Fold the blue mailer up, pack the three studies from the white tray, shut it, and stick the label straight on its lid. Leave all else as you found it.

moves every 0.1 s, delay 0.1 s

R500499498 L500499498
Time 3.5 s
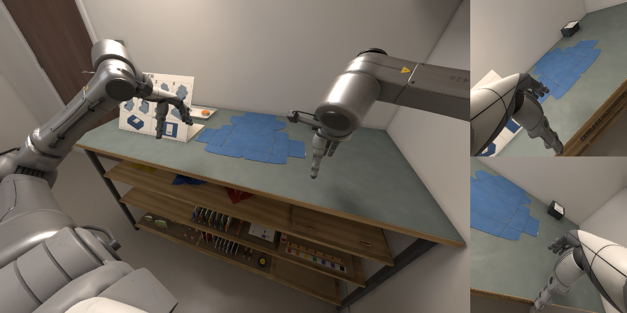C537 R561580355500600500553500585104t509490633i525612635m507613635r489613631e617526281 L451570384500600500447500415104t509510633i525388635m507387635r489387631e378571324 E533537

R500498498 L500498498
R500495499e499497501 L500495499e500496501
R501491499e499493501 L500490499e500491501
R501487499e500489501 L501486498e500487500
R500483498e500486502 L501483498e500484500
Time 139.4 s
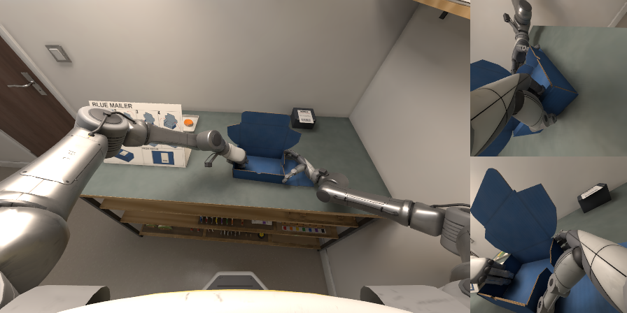C551 R555667378407534512513500599104t506468621i525634621m507632622r489628622e634603284 L503672383499593536401494514013t516463634i524435634m506434633r488454557e418577334 E500550

Rt496505502 Lt501490498m500498501
Rt497505502 Lt501490497
Rt497505502 Lt501489497
Rt497505502 Lt501489497
Rt497505502 Lt501488497
Rt497505503 Lt502480493i499504499m500504498r501500505
Rt497505503r501498501 Lt504469487i499509497m500509496
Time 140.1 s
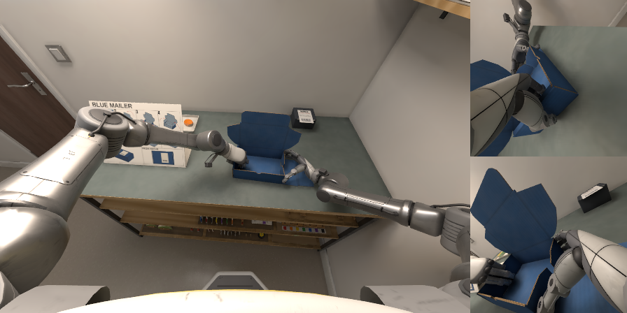C551 R555667378407534512513500599104t506467620i525634621m507632622r489628622e634603283 L503672383499593536401494514016t516464634i525434634m506432634r488454556e418577334 E500550

Rt497505503 Lt504465484i498511496m500510495
Rt497505502 Lt504465484i499510497m500508497r500499504
Rt497505502 Lt504465484
Rt497505502 Lt504465485
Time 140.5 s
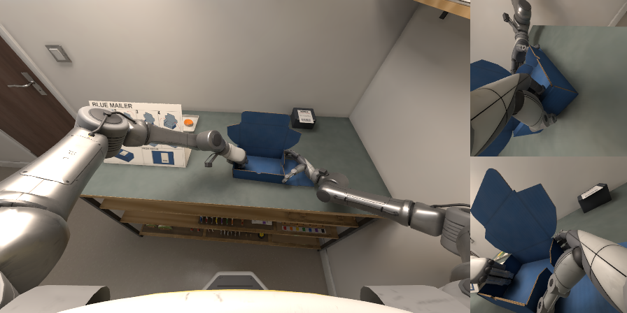C551 R555666378407534512513500599104t506468621i525634621m507632622r489628622e634603283 L503672383499593537401493514009t516463634i525437633m507438631r489454557e418576334 E500550

Rt497505502 Lt504465484
Rt497505503 Lt504465484
Rt497505503 Lt504465484
Rt497504503 L498512499t504465484
Rt497504502 L497508500t504465484
Rt497505502 L497505500t504465484
Rt497505502 L497502500t504466484
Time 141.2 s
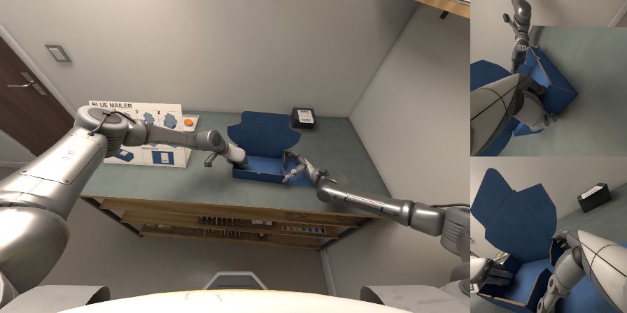C551 R555667377407534512513500599104t506467621i525633621m507631622r489628622e634603283 L502672383499593536401494514009t516462634i525437634m507438632r489454557e417576333 E500550

Rt497505502 L497501500t504466484
Rt497505502 L498501499t504466484r500500502
Rt497505502r500497501 Lt504466484
Rt497505502 Lt504466484
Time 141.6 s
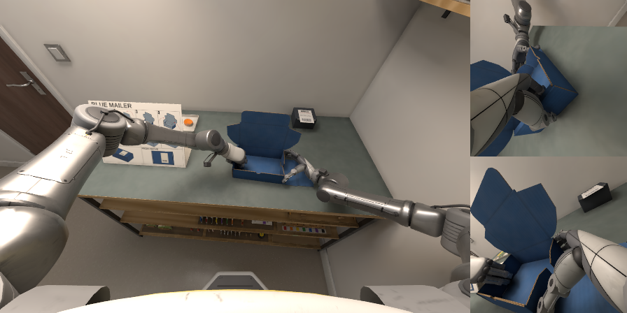C551 R555667377407534512513500599104t506467620i525633621m507631622r489628622e635603282 L502672382499593537401494514008t517462634i525438634m507438632r489453558e417575332 E500550

Rt497504503r500498501 Lt504466484
Rt497504503 Lt504466484
Rt497504502 Lt504466484
Rt497505502 L500500498t504466484
Rt497505502i500498501 L500498498t504466484
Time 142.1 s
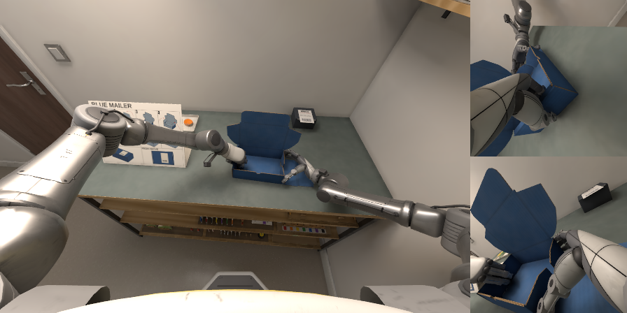C551 R555667377407534512512500599104t506468621i525633621m507631623r489628622e635603282 L502672382499593536401494514008t517462634i525438634m507438632r489453558e417575332 E500550

Rt497505503 Lt504466484
Rt497504503 L500498498t504466484i498507497
Rt497504502 Lt504466484
Rt498505502 Lt504466484
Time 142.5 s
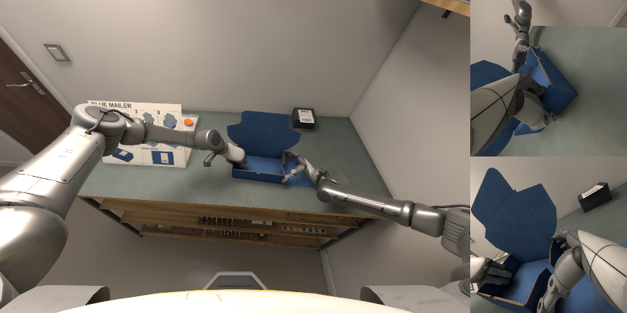C551 R555667376407534512512500599104t506468622i525633621m507631623r489627622e635603281 L502671382499593536401494514006t517461634i525439633m507439632r489453559e417575332 E500550

Rt498505502m500497502 Lt504467484
Rt498505503 Lt504467484
Rt498505503 Lt504467484
Rt498504502 Lt504466484
Rt498504502 Lt504466484
Rt498504502 Lt503466484
Rt498505503r500498501 Lt503466484
Rt498505502 Lt503466484i500506497
Rt498505502 Lt503466484
Rt498505502 Lt503466483
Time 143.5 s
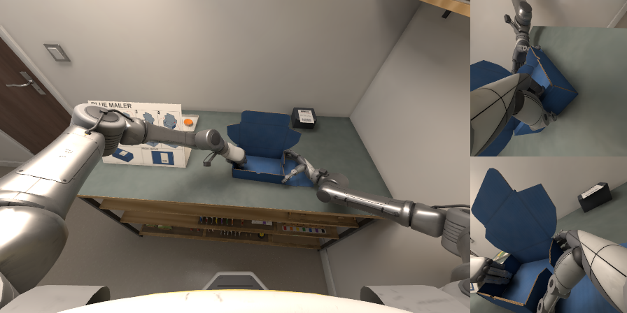C551 R555667376407534512512500599104t506468622i525633621m507631623r489627622e635603281 L502671382499593536401494514006t517461634i524439633m507439632r489453559e417575332 E500550

Rt498505503 L500499498498500495500t503466484
Rt498504503 L499499498497500488500t503466484i499506498
Rt498504502 L497499499497499487500t503466483
Rt498504502 Lt504464482i499503499m499503498
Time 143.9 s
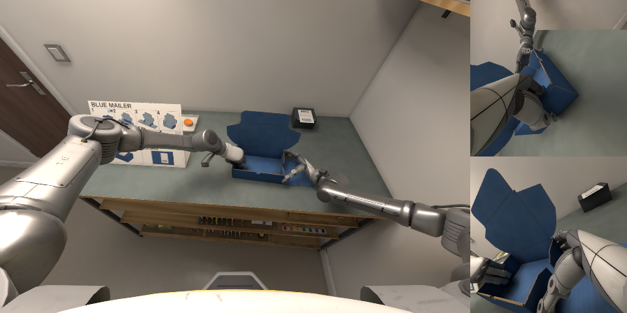C551 R554667377407534512512500599104t506468622i525633621m507631623r489627622e634603282 L502671382507594534401502515007t516463635i524440632m507440631r489453560e413580330 E500550

Rt498505502m499496501 L499500500498499496500t504464482
Rt498505503 Lt503465483i499504498
Rt498505502 Lt503465483m500504498
Rt498505502m499497501 Lt503465483
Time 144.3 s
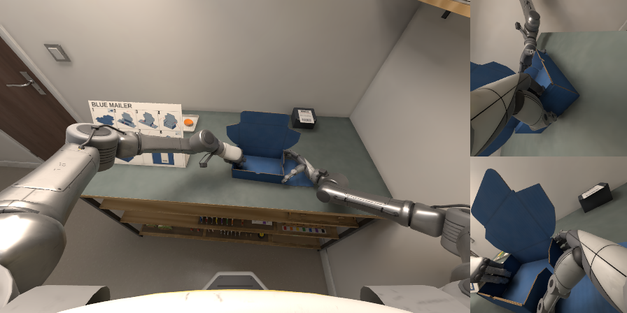C551 R554667377407534512512500599104t506468622i525632621m507630623r489627622e635603282 L501671382510593534401505515006t516462634i524440632m506440631r489452560e411584327 E500550

Rt498505502 Lt503465483
Rt498505503 L501499499499499501500t501481493i500502499m500502499
Rt498504503 L503497498500500508500t500501500i500500501m499500500r500500501
Rt498504502 L503496499500500509500i500499500r500500501
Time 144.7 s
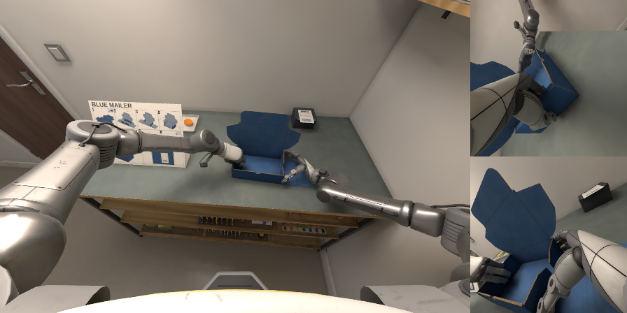C551 R555667377407534512512500599104t506468622i525632621m507630623r489627622e635603282 L501671382507594534401502514007t516462634i524439633m506439632r489453560e411583328 E500550

Rt498505502 Lt500501500m500499500r500500501
Rt498505502 L500497498500499501500t500499499i500499499
Rt500508505i500495503m500499500r500501500 Lt500498499i500499500m500498500
Rt499508505 Li500499500m500498500
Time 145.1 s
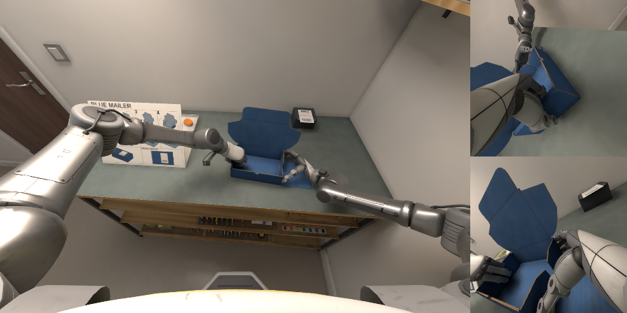C551 R554667376407534511512500599104t506469623i525632621m506629624r489625623e635603281 L502670382500594535401495514014t515468635i524438632m506438632r489453561e416575332 E500550

Rt499509505i500495503 Lt501495499i500499500
Rt499508503i500496502 L500499499
Rt499507503i500497502m500499501r500499500 Lt501495499i501492503m501497504r501504511
Rt499507503i500497502m500498501 Lm501494504
